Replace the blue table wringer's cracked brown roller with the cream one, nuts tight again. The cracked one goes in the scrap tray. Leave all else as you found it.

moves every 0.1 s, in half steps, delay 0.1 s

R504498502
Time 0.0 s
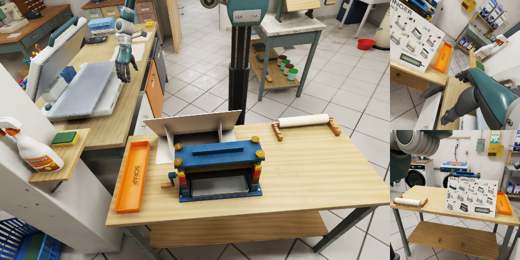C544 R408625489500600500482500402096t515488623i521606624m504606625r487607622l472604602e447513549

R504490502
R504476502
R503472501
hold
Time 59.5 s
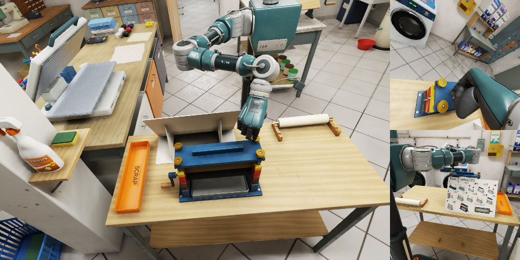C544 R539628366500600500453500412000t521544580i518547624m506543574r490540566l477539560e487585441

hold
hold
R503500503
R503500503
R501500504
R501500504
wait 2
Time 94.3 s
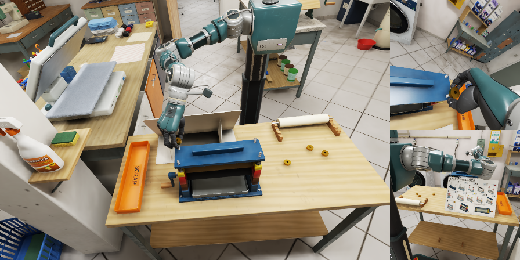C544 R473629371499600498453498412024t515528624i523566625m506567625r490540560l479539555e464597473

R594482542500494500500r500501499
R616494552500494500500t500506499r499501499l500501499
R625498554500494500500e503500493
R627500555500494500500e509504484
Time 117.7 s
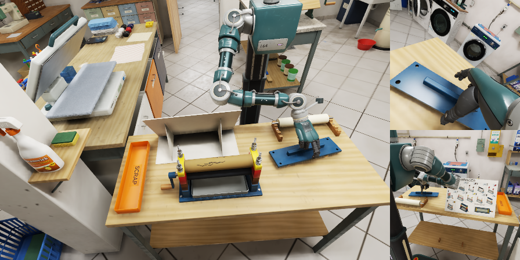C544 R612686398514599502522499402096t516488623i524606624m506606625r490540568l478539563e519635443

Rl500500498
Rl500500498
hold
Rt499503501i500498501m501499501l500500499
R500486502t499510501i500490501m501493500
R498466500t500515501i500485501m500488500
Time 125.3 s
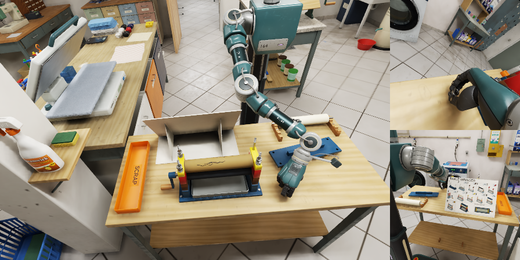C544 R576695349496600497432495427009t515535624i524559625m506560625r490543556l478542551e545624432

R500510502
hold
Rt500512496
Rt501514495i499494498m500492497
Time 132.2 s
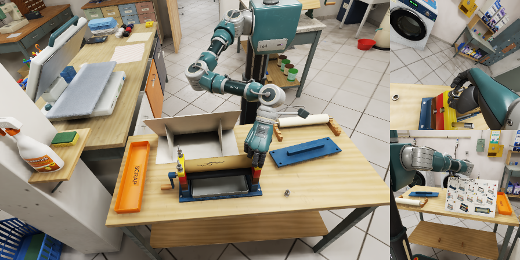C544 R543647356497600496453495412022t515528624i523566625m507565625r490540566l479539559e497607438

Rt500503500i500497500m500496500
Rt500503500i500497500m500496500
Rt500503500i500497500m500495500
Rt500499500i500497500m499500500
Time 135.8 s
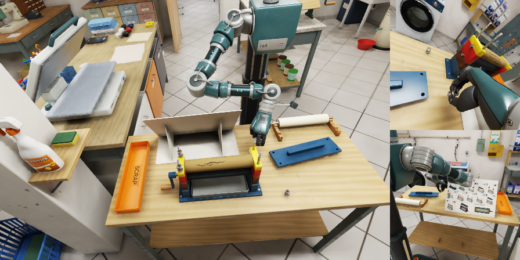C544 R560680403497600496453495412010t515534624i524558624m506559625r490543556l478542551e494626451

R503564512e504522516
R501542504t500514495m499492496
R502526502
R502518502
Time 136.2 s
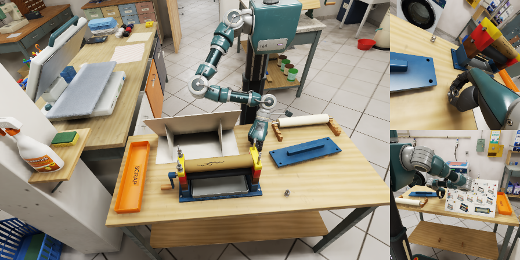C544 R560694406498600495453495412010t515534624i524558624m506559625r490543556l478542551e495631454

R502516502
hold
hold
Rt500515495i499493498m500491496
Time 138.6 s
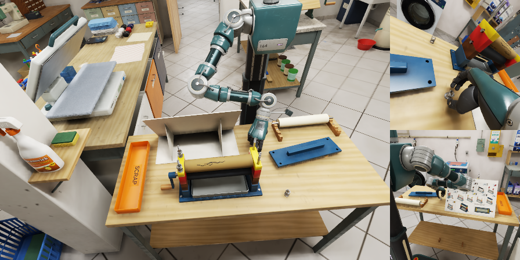C544 R560691406498600495453495412028t515525625i524568625m507568626r490541565l478540558e494631454

R502400502
R500382502e491458477
R495374497l501499501e488450474
R488380492500500502500e486448476
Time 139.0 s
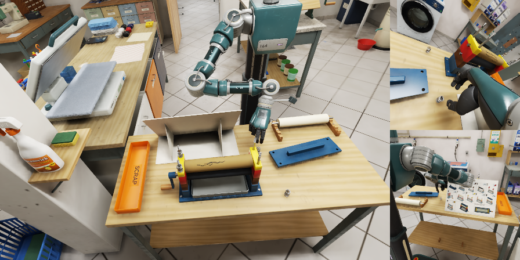C544 R560674406498600495453495412034t515522625i524571625m507571626r490540566l478540559e492624450

R474394485e479448488
R460406476e469446499
R445420467
R433434460
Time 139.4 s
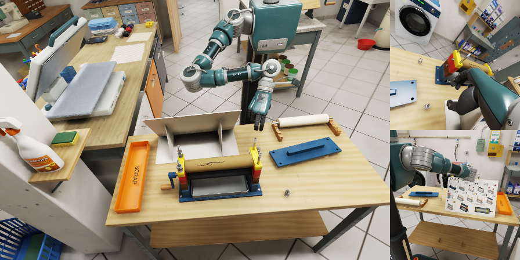C544 R555649403498600495453495412035t515522625i524571625m507571626r490540566l479539560e488613447

R419448451
R407460443
R396470439
R391476436e453464547
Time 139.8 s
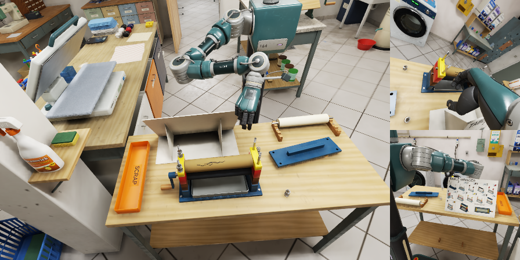C544 R539638393498600496453495412035t515522625i524571625m507571626r490540566l479539560e478605454

R389478435
R388476433
R389476435
R388476433
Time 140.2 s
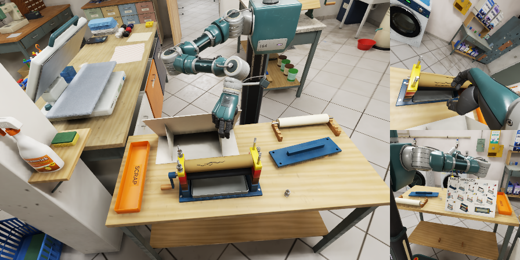C544 R516633380498600496453496412035t515522625i524571625m507571626r490540566l479539560e470599462

R388478433
R391478434
R391478434
R396482438e510484479
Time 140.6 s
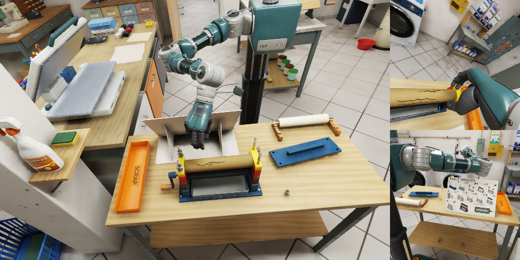C544 R493629366498600496453496412035t515522625i524571625m507571626r490540566l479539560e469596464

R417504449
R441524464498500502500
R471542482
R490542494
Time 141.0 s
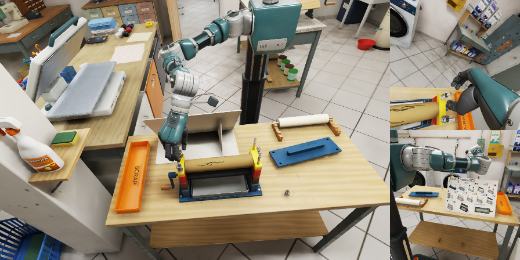C544 R475629355498600496453495412035t515522625i524571625m507571626r490540566l479539560e471595460

R502528502
hold
hold
hold
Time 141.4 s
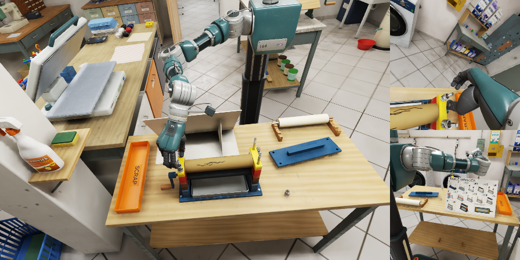C544 R473635354498600495453495412035t515522625i524571625m507571626r490540566l479539560e471597460

hold
R503518503
R503536503
R503548503
R502544502
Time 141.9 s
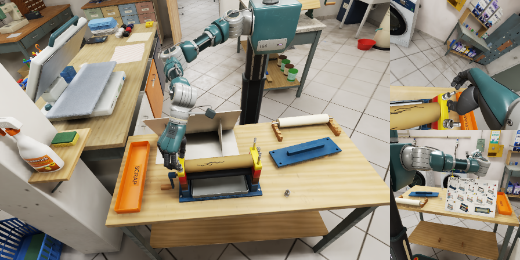C544 R473637354498600495453495412035t515522625i524571625m507571626r490540566l479539560e471598460

R505536503
R505526503t500504500i500497500m500496500
R503512503t500506500i500495500m500494500
Rt500506500i500495500m500494500
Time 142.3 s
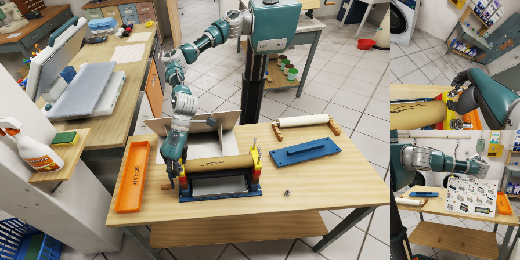C544 R473646354498600495453495412033t515523625i524571625m507570626r490540566l479539560e472601461

Rt500505500i500495500m500494500
Rt500505500i500495500m500494500
Rt500505500i500495500m500494500
Rt500505500i500495500m500494500
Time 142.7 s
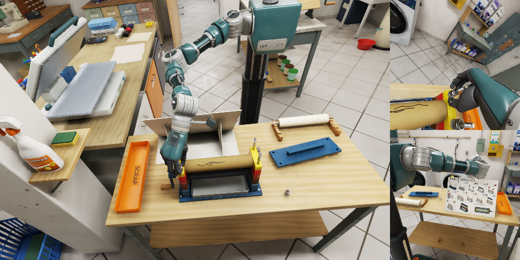C544 R473647354498600495453495412018t515530625i524564625m507562626r490540566l479539560e472602461

Rt500500499i500495500m500499500
Rt500502499i500498500m500498499
Rt501509497i499497498m499494497r500500499l500500499
Rt501515496i499496498m499492496r500500497l500500497
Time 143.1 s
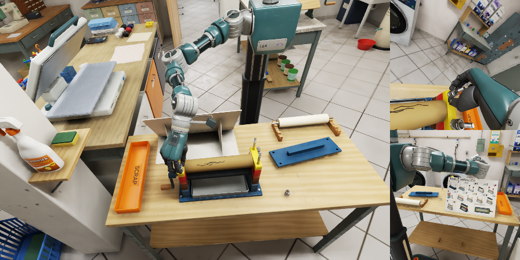C544 R473647354498600495453495412013t515531624i524559626m507560626r490540566l479539560e472601461

Ri499495498l501500497
Rr500500497
Rr500500497l501501497
R502492502r500500497
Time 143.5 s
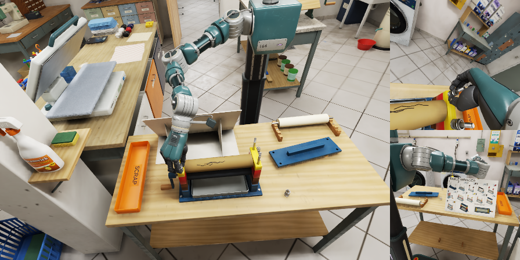C544 R473647354498600495453495412010t516534624i524559625m506559625r490540563l479539557e472602461

R502476502r500500497l500500498
R502456502r500500497l500500498
R502440502
R503430503
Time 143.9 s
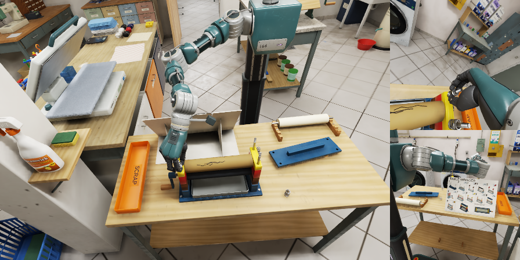C544 R473643354498600495453495412010t516534624i524559625m506559625r491540559l479539554e472600461

R503426503t500512496r499501498l500501499e500470490
R506430501
R523448495500502500500
R551470489r500502499l500501499
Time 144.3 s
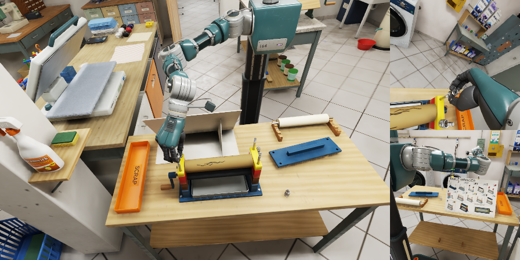C544 R473629354498600495453495412010t516534624i524559625m506559625r490540557l479540552e471595460

R587486478500504500500
R616494470500506502500
R636498465500508502500e561500433
R638498465500508500500e568498431
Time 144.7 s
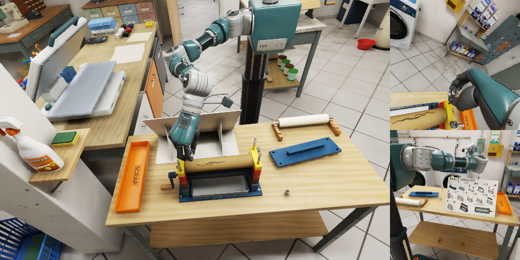C544 R488625350498600496451495413010t516534624i524559625m506559625r490542556l478541551e477595452

R637498469500508500500t499513496m500492497r500501499e575500434
R634504474500508500500t499512496m500493497e580506439
R631512481498508500500e580506445
R627520492498506500500e576510454
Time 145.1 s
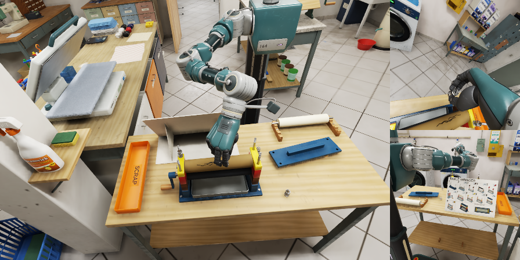C544 R512626343497600496447495416010t515534624i524559625m506559626r490543556l478541551e492595438

R624530505500506500500e572516463
R620540516500508500500e569520470
R617552527500508500500e565528477
R615558536500506500500e563534482
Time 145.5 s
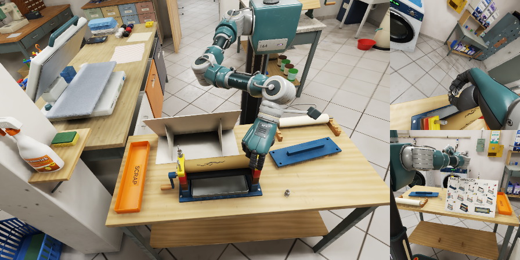C544 R540632342497600496442495419010t515534624i524559625m506559626r490543556l478541551e506597431

R611568545500506500500e559540489
R608570549500508500500e562542492
R608574553500508498500e565544496
R606574552500508498500e573544496
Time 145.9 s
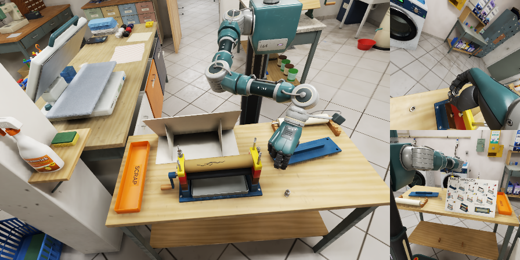C544 R563645350496600496438495422010t515534624i524559625m506559626r490543556l478541551e518605428

R599580549500508500500e572544502
R588586544500506500500
R572594537500506500500
R558602530
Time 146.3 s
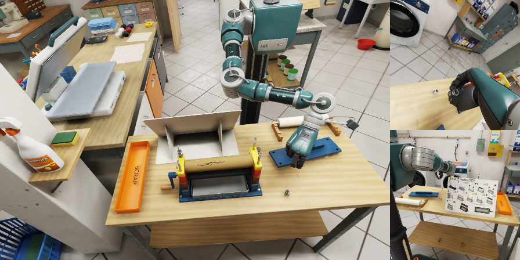C544 R581659359497600496434495425010t515534624i524559625m506559626r490543556l478541551e532614428

R542610521
R528610514e546540520
R514596509t500514496i498494498m500491496e537530516
R507574505t500516495i498493498
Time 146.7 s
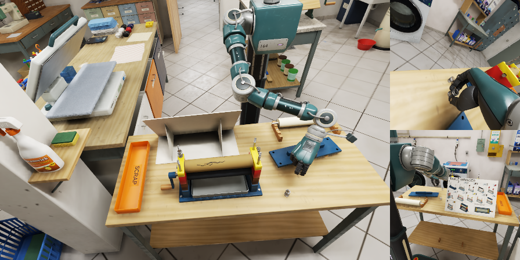C544 R592683364496600497432495427010t515534624i524559625m506559626r490543556l478541551e543624432

R503548503t501517494i498492497m499490495
R500528502t500515495i499494498m499491496
R500516502t500512496i499495498m499492497
R500514502
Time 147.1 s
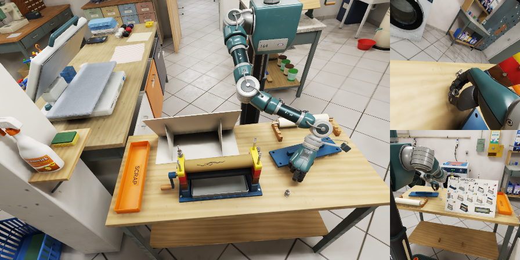C544 R592694364497600496432495427010t515534624i523559625m506559625r490543556l478541551e547627435

R500510502
hold
Rt500513496
Rt500515495i499494498m500492496
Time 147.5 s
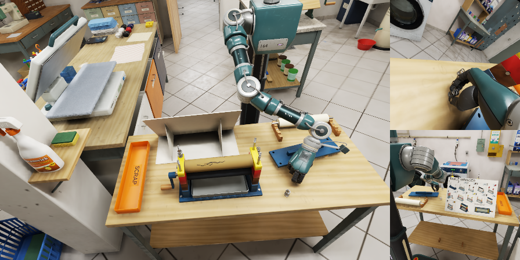C544 R592697364497600496432495427010t515534624i523559625m506558626r490543556l478541551e548628435

Rt501517495i499493498m500491496
Rt500509498i499496499m500495498
Rt500499500i499500500m500500501
Ri500501500m500501500
Rt500499500i500502500m500502500
Rt500499500i500502500m500502500
Rt500498500i500503500m500503500
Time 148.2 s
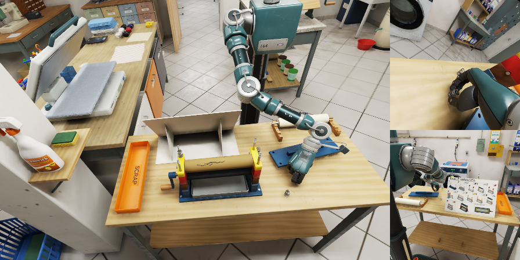C544 R592697364497600496432495427013t515532624i523560625m506560626r490543556l478541551e548628435

Rt500493500i500508500m500509500r500498504l500500502
Rt500494500m500507499l500499503
Ri500504500r500498507l501498506
hold
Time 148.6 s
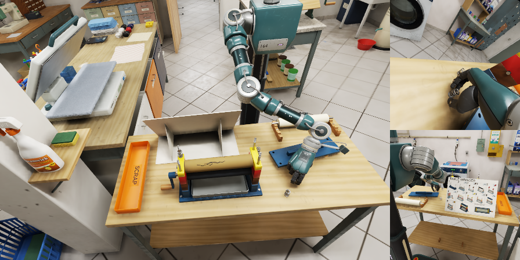C544 R592697364497600496432495427026t514526625i523568625m506568626r490541559l478541553e548628435

R500490502r500500504l500500503
R500480502r500500502l500500502
R500468502r500500502l500500502
R500462502
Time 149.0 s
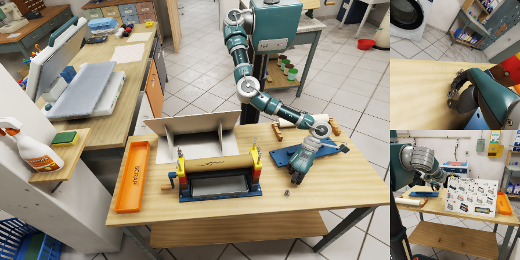C544 R592695364497600496432495427028t514525624i523568625m506568625r490540564l478540558e547628435

R500450502t501497500i500503500m500503500
R497434503r500500501
R488414503e467466481
R472396504500498500500t500499500e450460479
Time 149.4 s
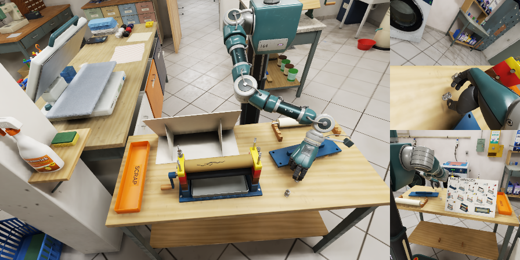C544 R592686364497600496432495427033t515523625i523571625m506571625r490540566l479540559e544625433

R456386504500496500500e436454480
R444384505500494500500e427456486
R438384506500494502500e427450488
R436384506500494502500e431450493
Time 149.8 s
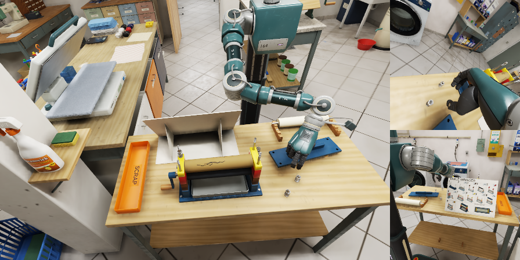C544 R586667365497600496434495425034t515522624i523571625m506571625r490540566l479540559e531616430

R433388505502494502500e434448497
R430396506502494500500
R424410507500494500500
R415422507500492500500
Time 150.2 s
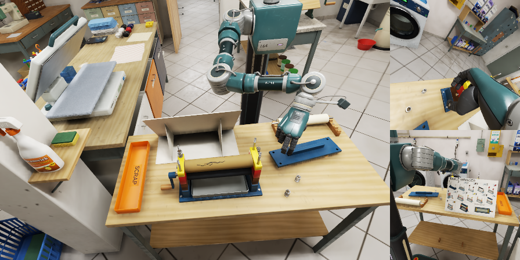C544 R570641365497600496437495422034t515522625i523571625m506571625r490540566l479540559e516607429

R407438507500492502500
R399450506500494502500e416472535
R391466506500494500500e414476544
R381476509502494500500
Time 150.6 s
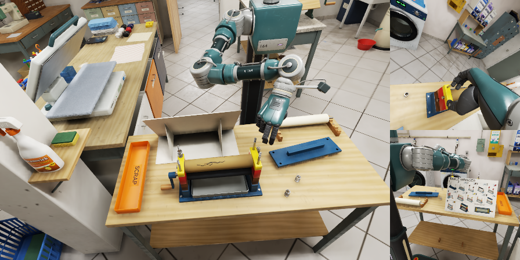C544 R554629366497600496441495419034t515522625i523571625m506571625r490540566l479540559e500601434

R375490510502494500500
R373496508500494500500
R371500509500494500500
R371498509500494502500e429486576
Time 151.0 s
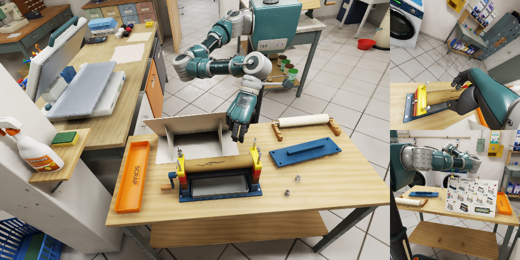C544 R529625368498600496445495417034t515522625i523571625m506571625r490540566l479540559e483599447

R371498509500494500500e437486576
R371498509498494500500e445484574
R371500509500494500500
R371500509500492502500
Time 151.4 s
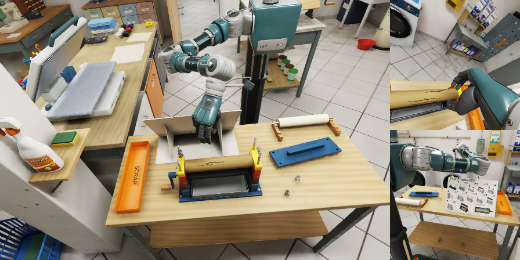C544 R499625369498600496449495414034t515522625i523571625m506571625r490540566l479540559e470596462

R387512509500494500500
R413530507498496500500
R450544505
R478546503
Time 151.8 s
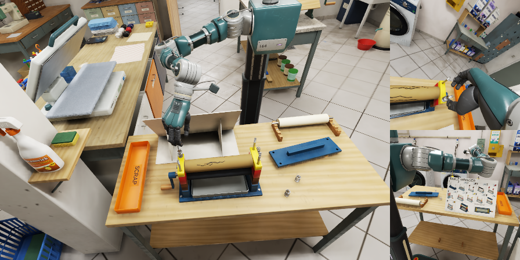C544 R476628371498600496453495412034t515522625i523571625m506571625r490540566l479540559e464595473

R495536503
R500516502500500500500
hold
hold
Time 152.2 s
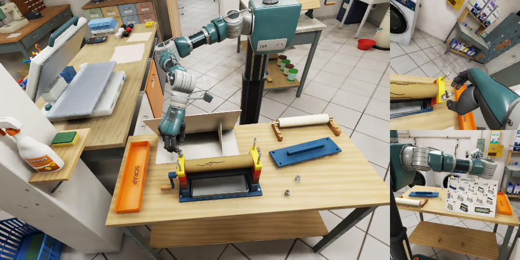C544 R473635371498600495453495412034t515522625i523571625m506571625r490540566l479540559e463596475

R505498503
R505502503
R503518503
R502534502
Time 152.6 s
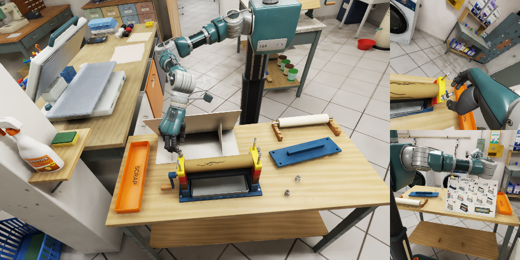C544 R473636371498600495453495412034t515522625i523571625m506571625r490540566l479540559e463596475

R502546502
R504546501
R505538503
R505526503t500503500i500498500m500498500
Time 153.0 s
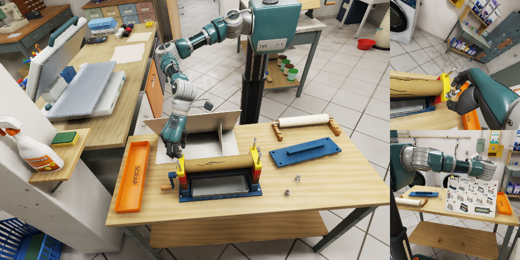C544 R473645370498600496453495412034t515522625i523571625m506571625r490540566l479540559e463599475

R503512503t500506500i500496500m500495500
hold
Rt500505500i500496500m500495500
Rt500505500i500496500m500495500
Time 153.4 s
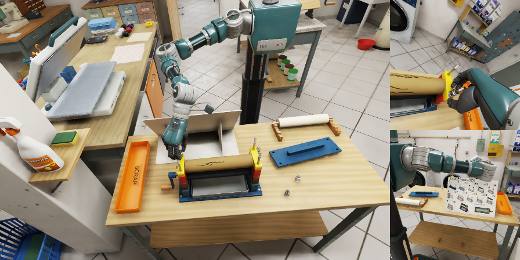C544 R473647371498600495453495412025t515528625i523568625m506567625r490540566l479540559e464600475

Ri500496500m500495500
Rt500504500i500496500m500495500
Rt500504500i500496500m500495500
Rt500505500i500496500m500495500
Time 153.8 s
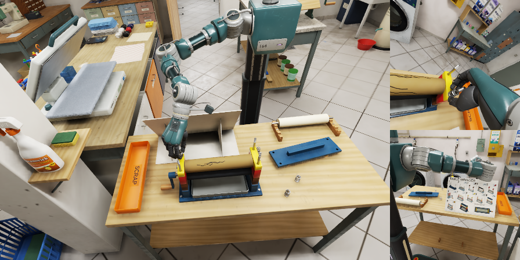C544 R473647371498600495453495412016t515532625i523563625m506561625r490540566l479540559e464600475

Rt499500500i500496501m501500500
Ri500495500
Rt500507498i500499499m500496498
Rt502515496i499497498m499492497r500500497l500500498
